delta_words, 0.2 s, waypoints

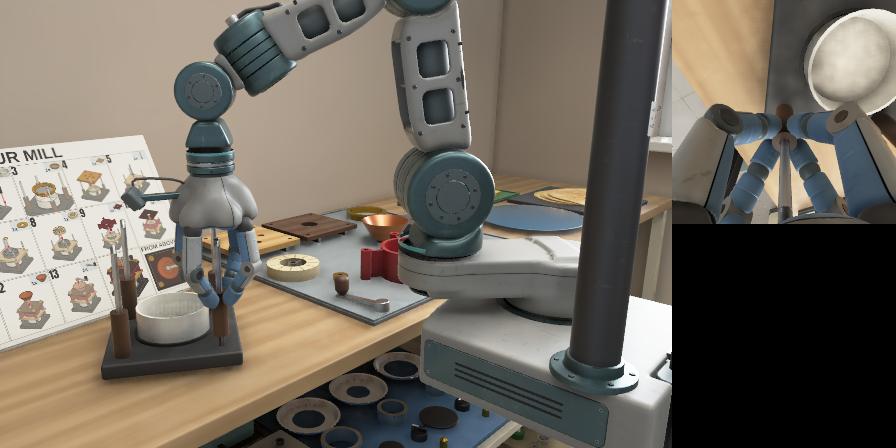R -156 294 762, 1 100 0, 41 0 91, 15, tips 0 -16 157, 17 0 157, 0 18 158, -18 0 157. Base. Camera 397, 0 26 97, 100 0 0

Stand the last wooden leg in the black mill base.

R down 15 tipaway 0 close 15t500508496i491501496m498487493r512501494
